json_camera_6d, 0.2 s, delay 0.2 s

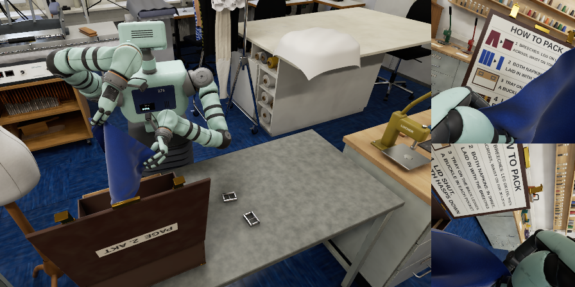R -334 -58 780, -60 66 46, 6 61 -79, 0, tips 7 37 103, 17 35 103, 3 42 107. L -235 68 925, -66 69 -28, -69 -42 59, 0, tips 10 -39 104, 18 -39 105, 3 -42 106. Base. Camera 935, -2 -80 -61
{"right": {"position": [-0.334, -0.058, 0.780], "rotation": [0.801, 0.445, 0.400, 0.059, 0.606, -0.793], "gripper": 0.000, "thumb": [0.007, 0.037, 0.103], "index": [0.017, 0.035, 0.103], "middle": [0.003, 0.042, 0.107]}, "left": {"position": [-0.235, 0.068, 0.925], "rotation": [-0.288, -0.583, -0.760, -0.691, -0.423, 0.586], "gripper": 0.000, "thumb": [0.010, -0.039, 0.104], "index": [0.018, -0.039, 0.105], "middle": [0.003, -0.042, 0.106]}, "base": [0.000, 0.000, 0.000]}

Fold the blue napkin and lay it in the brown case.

{"right": {"position": [-0.346, -0.048, 0.786], "rotation": [0.790, 0.406, 0.459, 0.143, 0.606, -0.782], "gripper": 0.000, "thumb": [0.019, 0.073, 0.081], "index": [0.013, 0.015, 0.090], "middle": [0.005, 0.025, 0.096]}, "left": {"position": [-0.228, 0.064, 0.930], "rotation": [-0.377, -0.556, -0.741, -0.577, -0.485, 0.657], "gripper": 0.000, "thumb": [0.019, -0.076, 0.081], "index": [0.014, -0.015, 0.089], "middle": [0.004, -0.028, 0.097]}, "base": [0.000, 0.000, 0.000]}
